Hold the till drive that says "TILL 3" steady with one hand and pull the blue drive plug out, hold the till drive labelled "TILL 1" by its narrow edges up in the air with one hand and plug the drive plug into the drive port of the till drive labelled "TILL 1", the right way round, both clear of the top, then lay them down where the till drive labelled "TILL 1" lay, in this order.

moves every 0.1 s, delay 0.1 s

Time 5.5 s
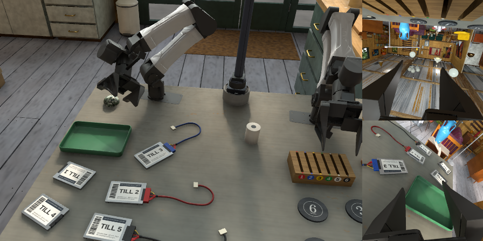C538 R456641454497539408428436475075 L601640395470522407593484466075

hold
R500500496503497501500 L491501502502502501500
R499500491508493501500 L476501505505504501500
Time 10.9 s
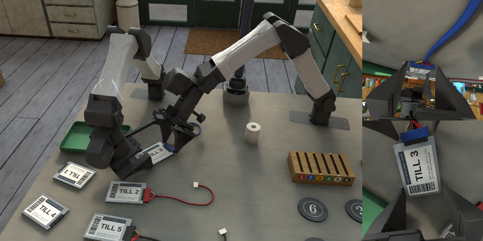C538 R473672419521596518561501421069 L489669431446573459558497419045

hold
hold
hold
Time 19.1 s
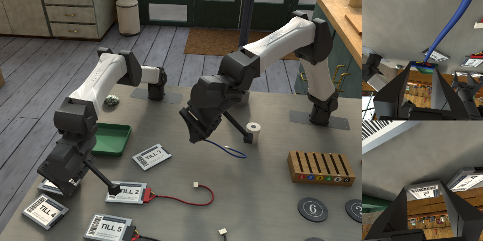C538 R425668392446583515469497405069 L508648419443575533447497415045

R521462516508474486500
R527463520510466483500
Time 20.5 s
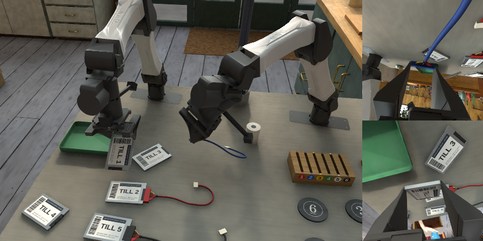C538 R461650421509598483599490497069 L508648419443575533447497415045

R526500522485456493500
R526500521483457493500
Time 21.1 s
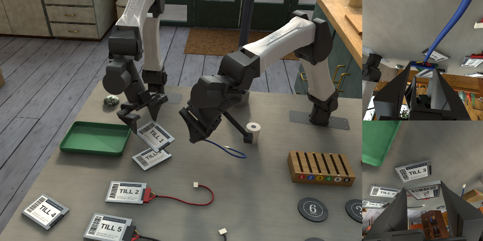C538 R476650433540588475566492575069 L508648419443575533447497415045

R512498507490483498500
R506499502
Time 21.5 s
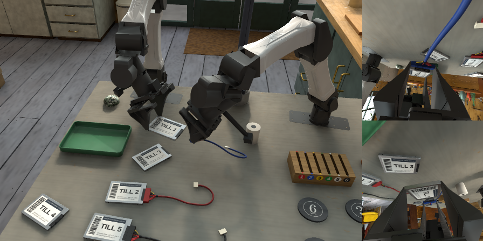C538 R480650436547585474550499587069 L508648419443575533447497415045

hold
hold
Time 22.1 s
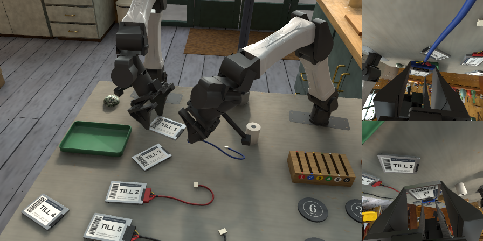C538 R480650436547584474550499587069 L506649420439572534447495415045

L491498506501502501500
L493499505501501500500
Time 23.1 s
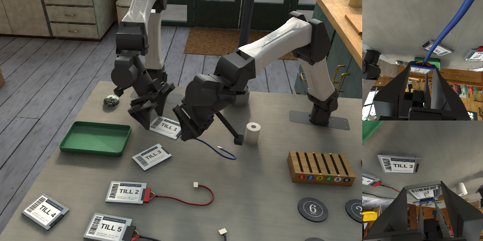C538 R480650436547584474550499587069 L501648421438570535446494416045

L496504503502501497500
L495503503
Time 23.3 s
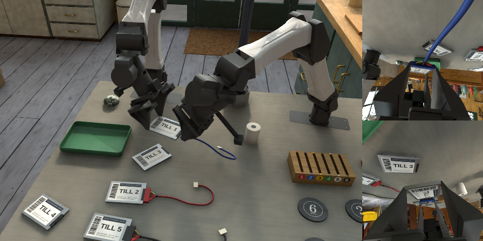C538 R480650436547584474550499587069 L501648422439571535446495416045

L495502503
R502498497498499499500 L496500504501500500500
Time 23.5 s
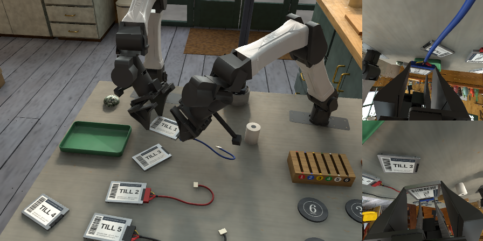C538 R480650436547584474550499587069 L500649422440571536445496416045

R504498496498499498500 L496499504501501501500
R506497494496499496500 L494497504501501503500
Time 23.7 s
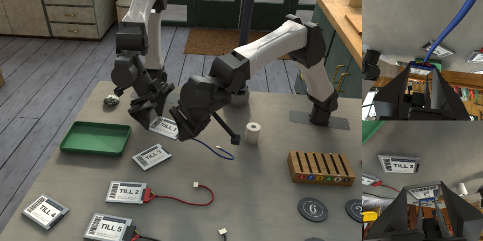C538 R480650436547584474550499587069 L500649422440571536445496416045

R508496492495498496500 L492495505501502504500
R509496492 L492495505
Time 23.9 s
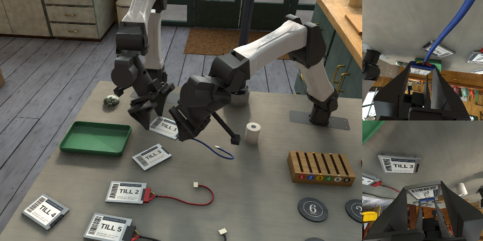C538 R480650436547584473550500587069 L499649423440571536445496416045

L492495504501502504500
hold
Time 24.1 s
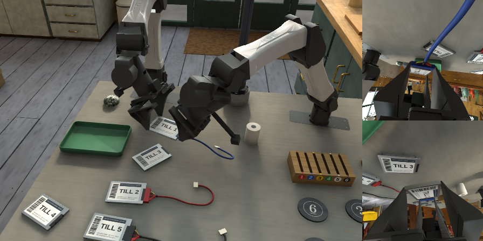C538 R480650436547584473550500587069 L500649423440571536445496416045

R507496492496499495500
hold
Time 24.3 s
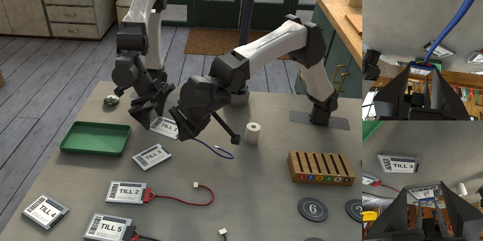C538 R480650436547584473550500587069 L500649423440571536445496416045

hold
R511494488494498494500 L487492506501503508500
R515491484492497492500 L483489508501504511500
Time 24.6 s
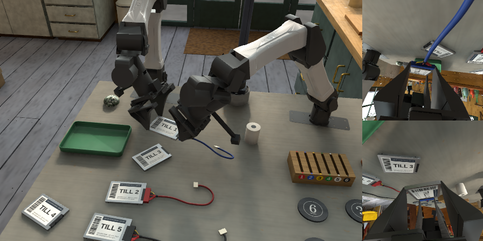C538 R480650436547584473550500587069 L499649423440571536445496416045

R518489481490496490500 L479486510502505513500
R521486478488495488500 L475482512503507515500
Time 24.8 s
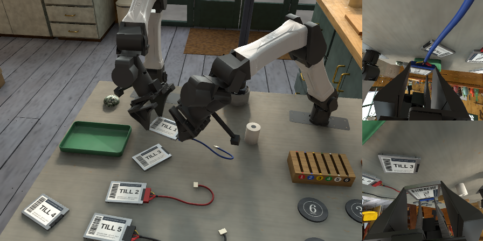C538 R480650436547584473550500587069 L499649423438570536445495416045

R524484475486495486500 L472479514503508517500
R527482472484494484500 L468475516504509519500
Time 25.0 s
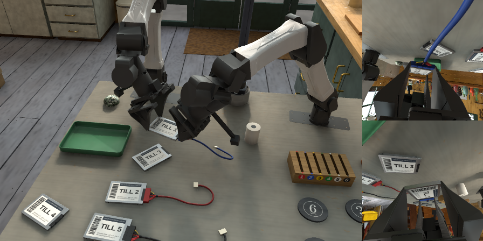C538 R480650436547584473550500587069 L499649423438570536445494416045

R531479470483493482500 L466472518504510521500
R534476467481492480500 L463468520505512523500
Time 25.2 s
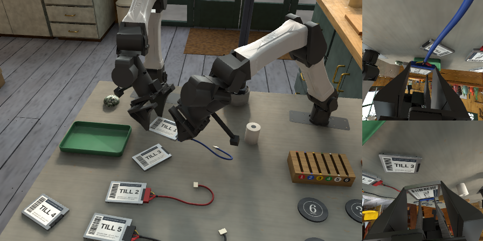C538 R480650435547584472550501587069 L498649423438570536445494417045

R538472464479490479500 L460465522505513525500
R541470462478489477500 L458462525506514527500
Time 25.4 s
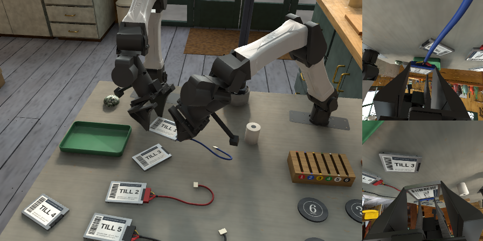C538 R481650435548583471550502587069 L497648423437569535445492417045

R544467460477489475500 L455459528507516529500
R546464458475488474500 L452456530507517531500
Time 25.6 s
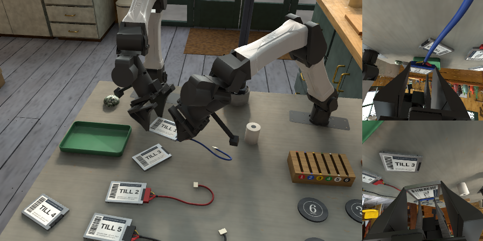C538 R481650434548583471549502587069 L497648423437569536445492417045

R546464458
R546464459475488474500 L453456530507517531500
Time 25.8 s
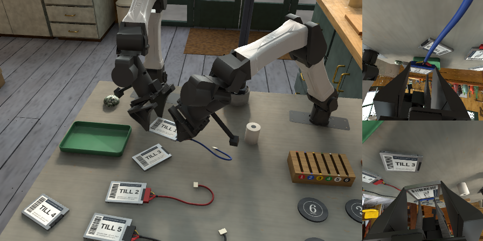C538 R481649434548583471549502587069 L497648423436569536445492417045

L453456530
hold
R544466460476488474500 L454457529507516530500
R538472465480490478500 L460465526506514525500
R530478472484492483500 L468473521505510519500
R522484480489494487500 L476480517505508514500
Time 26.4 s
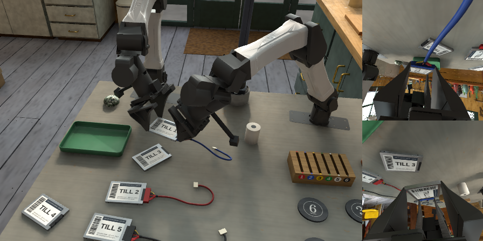C538 R481650434548583471549502587069 L497648423437569535445492417045

R515490487493496490500 L485488513504505509500
R507495496497498495500 L496496508503502503500
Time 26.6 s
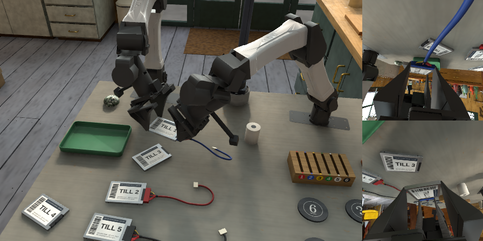C538 R480649435547584472550501587069 L498648423438570535445493417045

R500500503501500499500 L505503504501500498500
R497501505501501500500 L508505500500499496500
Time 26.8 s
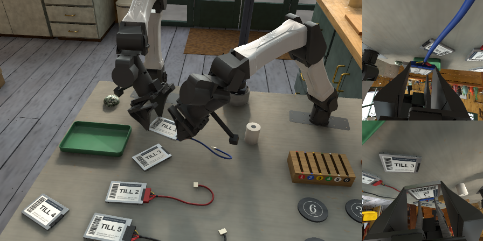C538 R480650436546585474550500587069 L498649423438571535446494416045

R497502505502500501500 L509506498500499495500
R497501504502500502500 L509505498
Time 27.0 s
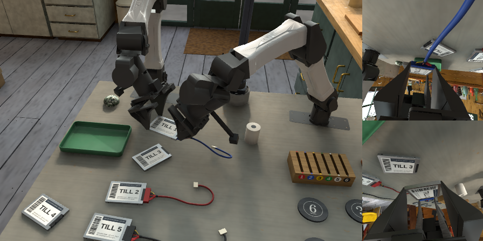C538 R479650437546585474550499586069 L499649423439571535446495416045

hold
R497501503501500502500
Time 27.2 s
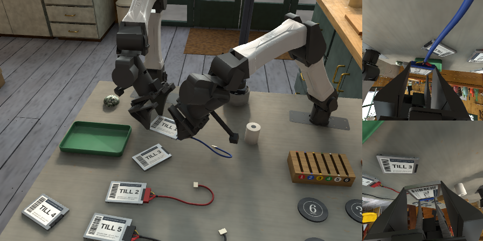C538 R479650437546585475550499586069 L499649423439571535446495416045

hold
hold
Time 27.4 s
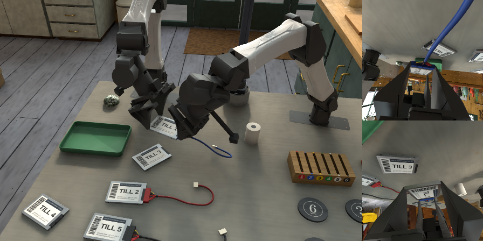C538 R480650437546585475550499586069 L499649423439571535446495416045

R498501502501500501500 L504503500499499497500
R499500501 L502502500500500499519
L502502500
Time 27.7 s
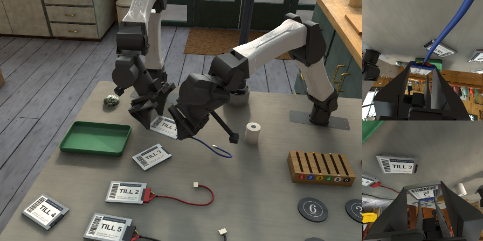C538 R480650437546585475550498586069 L499649423439571535446495416045

R499500501500500501500
R499500500
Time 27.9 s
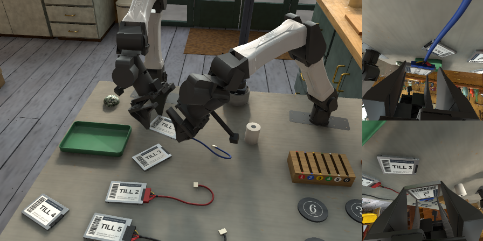C538 R479650437546585475550498586069 L499649423439571535446495416064

R499500500500500500500
hold
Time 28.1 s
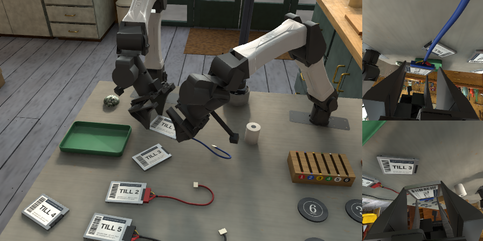C538 R479650437546585475550498586069 L499649423439571535446495416064

L502501499
L506496497500500499503
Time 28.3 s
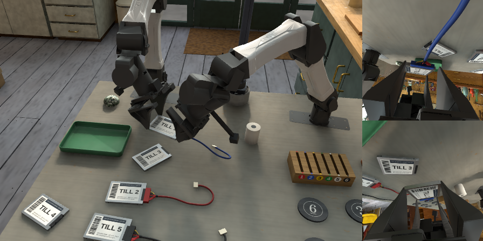C538 R479650437546585475550498586069 L499649423439571535446496416064

R499499499500501500500 L510490494499500499506
R496498495499507500500 L518482488
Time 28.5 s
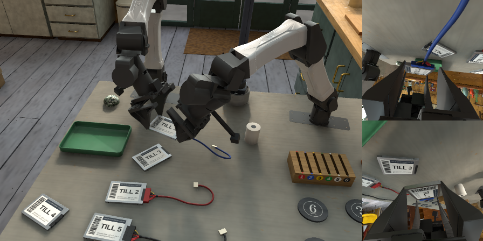C538 R479650437546585475551498586069 L501648422440572535446496416070

R491496490499515500500 L525476483500500500503
R486494484499524499500 L533473479
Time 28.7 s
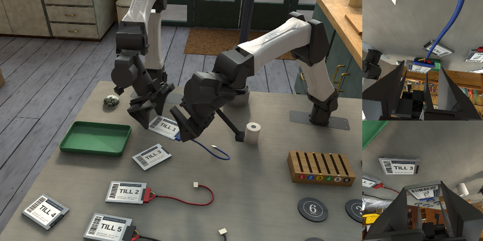C538 R478650436543585471558498582069 L505644419440572534447496416073

R483493481499530499500 L536474477
R481491479499533499500 L534477479
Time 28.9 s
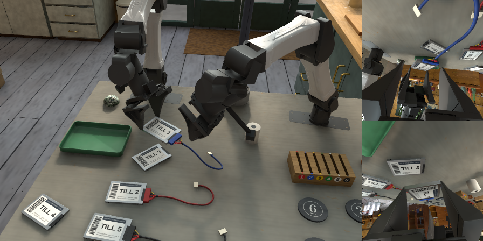C538 R475649434539585466568498573069 L510641416440572535447496416073

R481491479499533500500 L528482483
R481491479499533500500 L518488490
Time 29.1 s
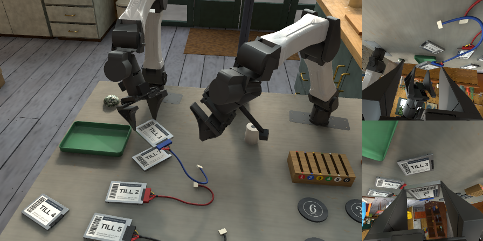C538 R472648430531585458582498557069 L516637412440572535447496416073

R480493479498534500500 L508493496
R480494479498534500500
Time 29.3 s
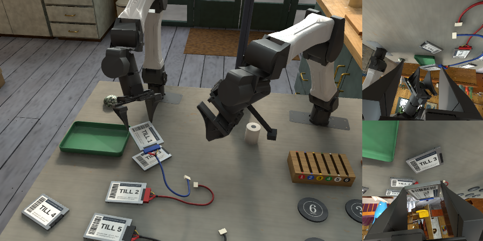C538 R467646426519585451594498533069 L519635410440572535447496415073

R480496480498534500500
R480497480498534500500
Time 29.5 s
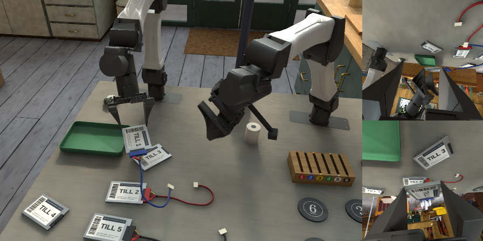C538 R465646424510585449599498517069 L520635410440572534447496415073

R480498479498534500500
R480498479498534500500
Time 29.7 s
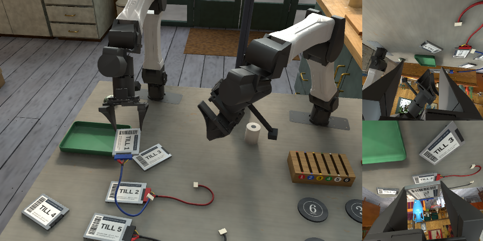C538 R460646420496585448599498489069 L520635410440572534447496415073

R480499480497534500500
R479499481497534500500
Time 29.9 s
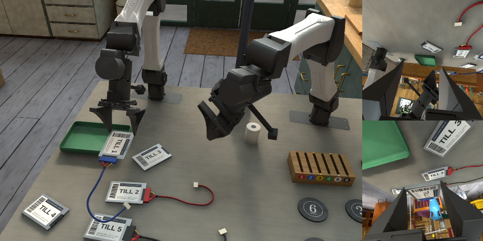C538 R457646417487585449596498473069 L520635410440572534447496415073

R479499481498534501500
R479498481498534501500
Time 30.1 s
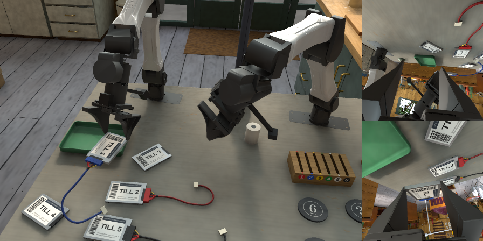C538 R453646413474584453585498448069 L520635410440572534447496415073

R479499482499534501500
R479501483499534501500
